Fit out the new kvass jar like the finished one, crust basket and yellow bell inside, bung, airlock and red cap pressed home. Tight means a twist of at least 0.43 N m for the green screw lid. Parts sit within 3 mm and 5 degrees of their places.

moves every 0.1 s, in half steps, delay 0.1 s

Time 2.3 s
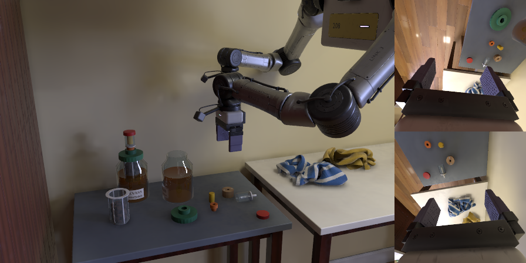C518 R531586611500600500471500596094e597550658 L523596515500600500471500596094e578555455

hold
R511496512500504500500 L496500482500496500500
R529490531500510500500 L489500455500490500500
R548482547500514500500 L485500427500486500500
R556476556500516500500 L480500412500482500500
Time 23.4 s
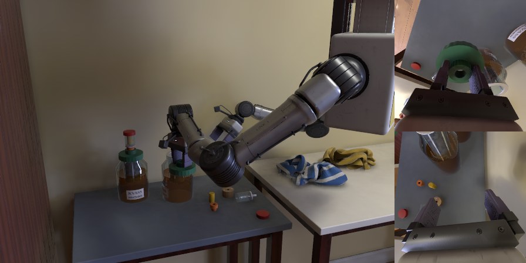C518 R515635626435568465453500588094e624616638 L484624561500600500425500566043e512594487

R425558450491472516500 L490460561500466500500e472458555
R431560451491474514500 L486480574500470500500e488476572
R442560453490476512500 L483498587500468500500e500488590
R451550461492480510500 L480506594502468500500
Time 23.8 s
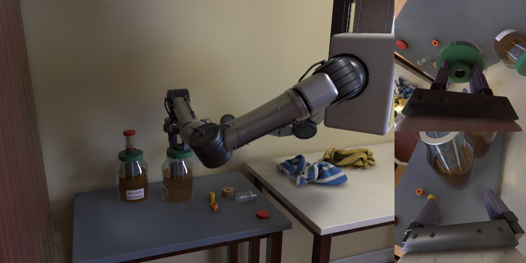C518 R500647615438558447435500576094e607612627 L481617574501600499411501545043e509588502

R473532477 L484512585502472502500
L489514566500478502500
R502504500500500500500 L494514542500486500500
L495510527500492500500
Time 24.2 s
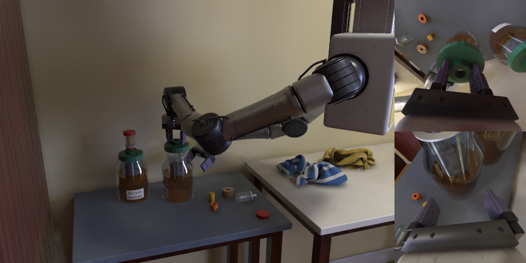C518 R495652611440554441430500572094e601609623 L478619591501600500404501527043e511586518

L495504513500494502500
L498502509
hold
L501502504
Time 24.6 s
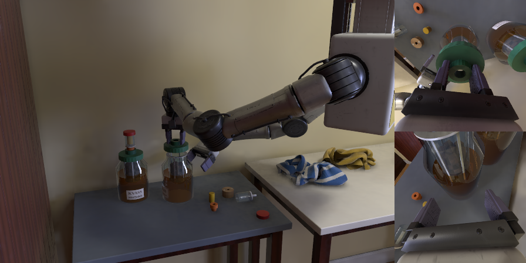C518 R494652611440554441430500572094e601609623 L477620594500600500403500523043e512585520

hold
L498500500500498500500
hold
hold
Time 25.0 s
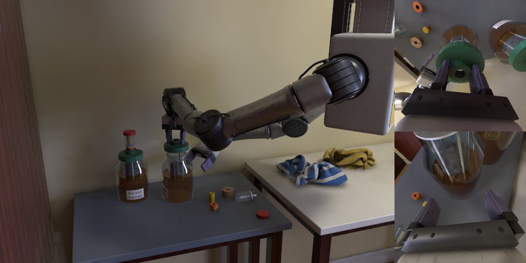C518 R494652611440554441430500572094e601609623 L477621594500600500403500523043e512585521

R493500493 L502514502
R485500485 L502528502
R480498480 L502532500
R480498480 L500526500
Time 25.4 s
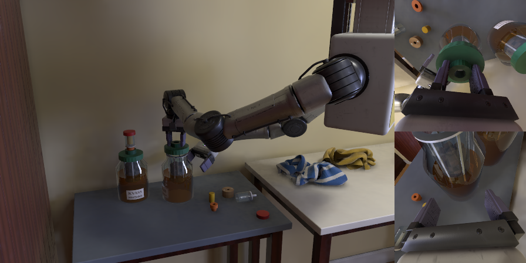C518 R493652609440554441430500572094e598608621 L478625594500600500403500523043e513587521

R480500484 L500524500
R482500483 L500522500500504500500
R487500486 L500512500500522500500
R490500490 L502508500500546500500
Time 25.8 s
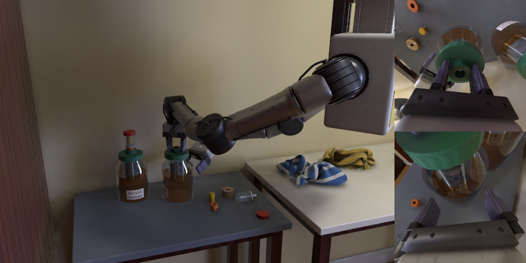C518 R488652605440554441430500572094e593605617 L478629594500600500403500525043e513588521

R493502493 L500508500500572500500
R493500493 L500508500500592500500e489482494
L502508500500602500500
L502508500500604500500
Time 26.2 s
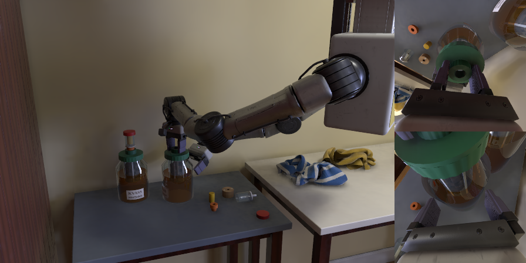C518 R487652604440554441430500572094e591603616 L477629594500600500432500573043e511585520

L502508500500604500500
L502508500500604500500
L502508500500604500500
L502508500500604500500e491484496
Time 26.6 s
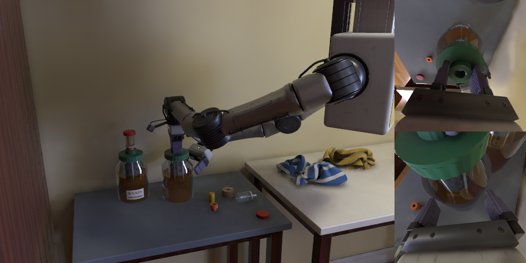C518 R487652604440554441430500571094e591603616 L477629594500600500501500600043e510582519

L502508500500602500500
L502508500500602500500
L502508500500604500500
L502508500500604500500
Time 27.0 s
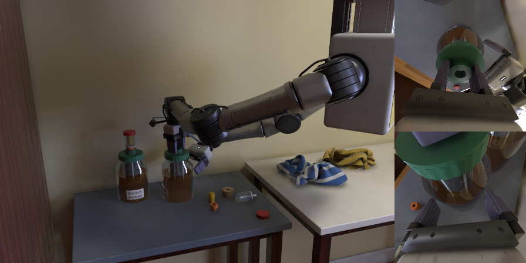C518 R487652604440554441430500571094e591603616 L477629594500600500569500572043e508579519

L502508500500604502500
L502508500500604500500
L502508500500604500500e493486497
L500508500500604500500e495486497
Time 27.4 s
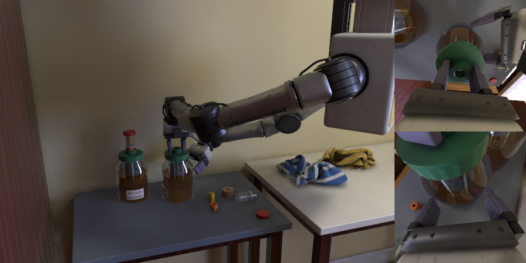C518 R487652604440554441430500571094e591603616 L478629594500600500600500505043e507577518

L500506498500604500500e496490499
L500506500500604500500
L500506500500604500500
L500504500500602500500
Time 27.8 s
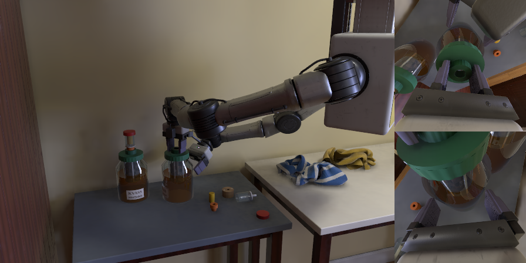C518 R487652604440554441430500571094e591603616 L478629594500600500576500434043e506575518

L500504500500602500500
L500504500500602500500e496486499
L500504500500586500500
L500502500500566500500
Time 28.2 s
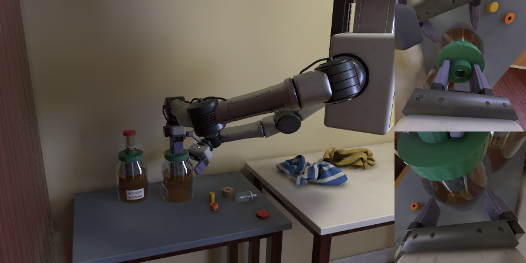C518 R487652604440554441430500571094e591603616 L478629594500600500512500401043e505572518

L500502500500544500500
L500502500500526500500
L500502500500512500500
hold
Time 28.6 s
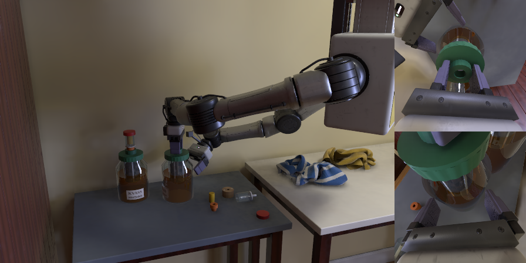C518 R487652604440554441430500571094e591603616 L478629594500600500484500401043e505572518

hold
L500502500500502500510
hold
hold
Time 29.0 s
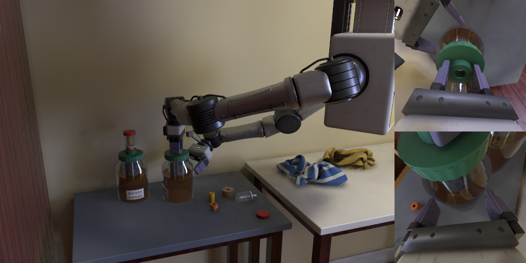C518 R487652604440554441430500571094e591603616 L478629594500600500483500401043e505572518

hold
hold
hold
L498500500500496500500
L498498500500478500500
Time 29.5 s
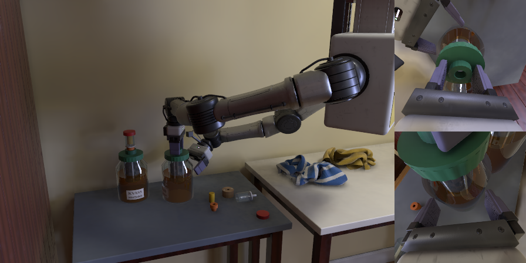C518 R487652604440554441430500571094e591603616 L478630594500600500483500401053e505572518

L500498500500454500500
L500498498500428500500
L498500498500408500500
L498500500500400500500
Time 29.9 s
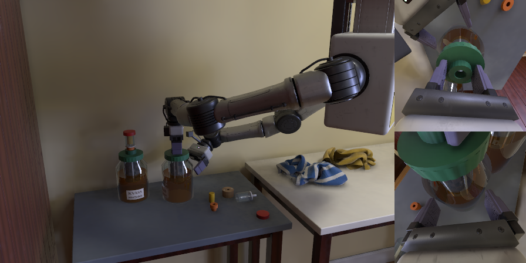C518 R487652604440554441430500571094e591603616 L478629594500600500524500403053e506574518

L500500500500398500500e502504500
L500500500500398500500
L498498500500398500500
L500500500500398500500
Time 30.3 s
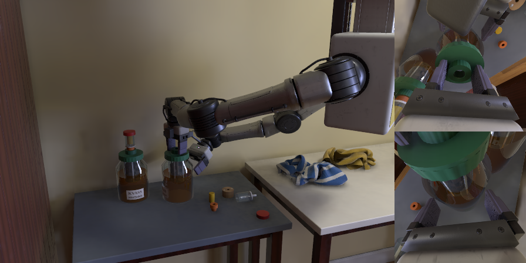C518 R487652604440554441430500571094e591603616 L478629594500600500584500446053e507575518

L498500500500398500500
L498500500500398500500
L500500500500398500500e502508500
L500500500500398500500
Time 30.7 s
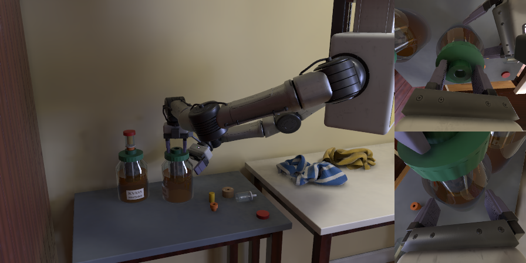C518 R487652604440554441430500571094e591603616 L478630594500600500598500518053e508578518

L498498500500398500500
L498498500500398500500
L500500500500398500500
L500500498500398500500
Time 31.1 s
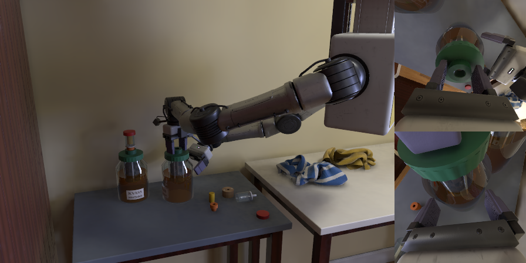C518 R487652604440554441430500571094e591603616 L478629594500600500559500581053e509581519

L498500498500398500500e505508503
L498500500500398500500
L498500500500396500500
L500500500500398500500
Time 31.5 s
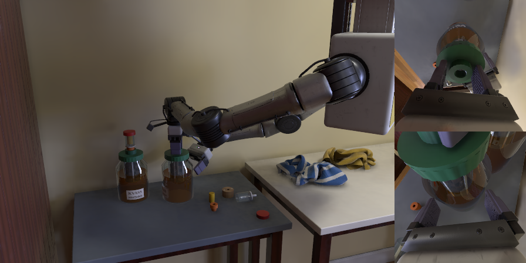C518 R487652604440554441430500571094e591603616 L478629594500600500486500599053e510583519

L500500500500398500500
L500500500500398500500e507512503
L498500498500402500500
L498500500500418500500
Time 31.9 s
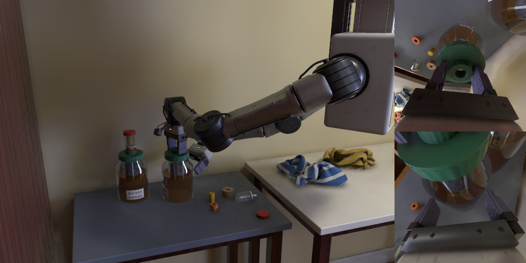C518 R487652604440554441430500571094e591603616 L478630594500600500422500562053e512587520

L500500500500440500500
L500498500500464500500
L498500500500482500500
L498500500
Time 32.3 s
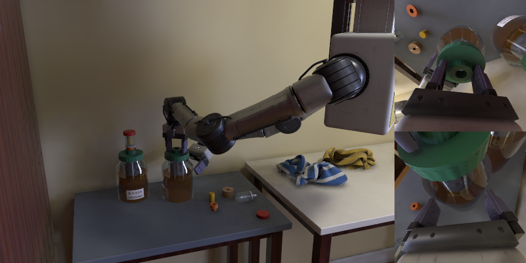C518 R487652604440554441430500571094e591603616 L478629594501600500404501528053e513588521

hold
L500500498500500500460
L500500500500500500460
L498500500500502500460
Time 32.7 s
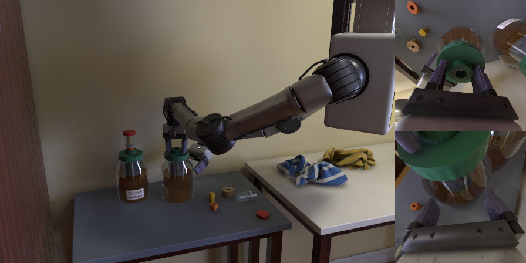C518 R487652604440554441430500571094e591603616 L478630594501600500403501526050e514588521

L498498500500502500460
L502498500500500500460
L500498500500500500490
L500498500500504500490
R496498499 L500500500500522500490
